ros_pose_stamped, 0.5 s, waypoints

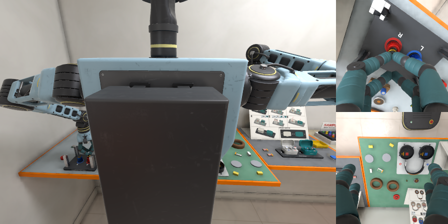R 332 -360 380, 0 0 -100, 0 100 0, 112, tips 19 -66 131, 19 66 131, -19 66 131, -19 -66 131. L 412 456 68, 2 1 -100, -48 88 0, 0, tips 19 8 130, 19 -7 130, -19 -6 130, -19 5 130. Base. Camera -330 -20 590, 94 2 -35, 3 -100 0
right_pose: {position: {x: 0.3323, y: -0.3600, z: 0.3796}, orientation: {x: 0.000, y: -1.000, z: 0.000, w: 0.001}}
right_gripper: {position: 0.1117}
right_thumb: {thumb_x: 0.0186, thumb_y: -0.0659, thumb_z: 0.1311}
right_index: {index_x: 0.0186, index_y: 0.0657, index_z: 0.1312}
right_middle: {middle_x: -0.0186, middle_y: 0.0657, middle_z: 0.1312}
right_ring: {ring_x: -0.0186, ring_y: -0.0657, ring_z: 0.1312}
left_pose: {position: {x: 0.4125, y: 0.4562, z: 0.0683}, orientation: {x: -0.248, y: 0.969, z: 0.001, w: 0.009}}
left_gripper: {position: 0.0000}
left_thumb: {thumb_x: 0.0186, thumb_y: 0.0077, thumb_z: 0.1301}
left_index: {index_x: 0.0186, index_y: -0.0072, index_z: 0.1302}
left_middle: {middle_x: -0.0186, middle_y: -0.0056, middle_z: 0.1299}
left_ring: {ring_x: -0.0186, ring_y: 0.0051, ring_z: 0.1301}
base: {forward: 0.0000, left: 0.0000, turn_left: 0.000}

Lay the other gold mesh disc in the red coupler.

right_pose: {position: {x: 0.3328, y: -0.3604, z: 0.3799}, orientation: {x: 0.000, y: -1.000, z: 0.000, w: 0.000}}
left_pose: {position: {x: 0.4124, y: 0.4582, z: 0.0623}, orientation: {x: -0.248, y: 0.968, z: 0.002, w: 0.021}}
left_thumb: {thumb_x: 0.0186, thumb_y: -0.0032, thumb_z: 0.1250}
left_index: {index_x: 0.0186, index_y: 0.0098, index_z: 0.1211}
left_middle: {middle_x: -0.0186, middle_y: 0.0111, middle_z: 0.1210}
left_ring: {ring_x: -0.0186, ring_y: -0.0117, ring_z: 0.1212}
base: {forward: -0.0001, left: 0.0001, turn_left: 0.000}
